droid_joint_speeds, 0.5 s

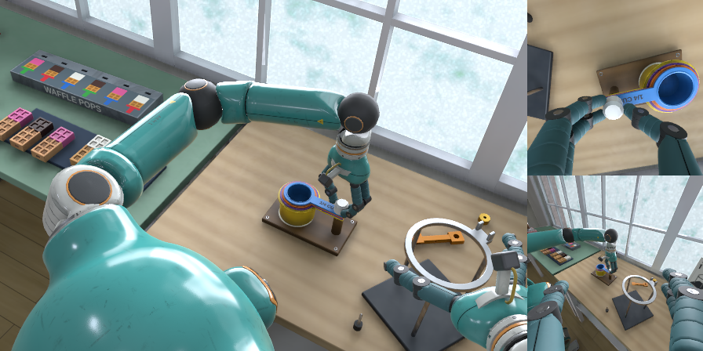R joints 45 69 46 136 -64 89 -75, 294 -226 408, 57 73 -37, 81 -57 11, 126, tips 0 -75 146, 12 74 147, -12 74 147. L joints 89 41 -58 88 -95 101 154, 503 81 101, 1 -1 -100, 0 100 -1, 22, tips 0 19 145, 12 -20 147, -12 -19 147. Torso joints 469. Base. Camera -198 -360 988, 51 48 -71, 72 -69 5

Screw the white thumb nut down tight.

[0.00, 0.00, 0.00, 0.00, 0.00, 0.00, 0.00, 0.00, 0.000, 0.000, 0.000, 0.000, 0.000, 0.000, 0.000, 0.000, 0.000, 0.04, 0.00, -0.06, -0.03, 0.04, -0.04, -2.14, 0.96, 0.000, -0.013, -0.004, 0.000, 0.012, -0.005, 0.000, 0.011, -0.004, 0.000, 0.000, 0.000, 0.000]
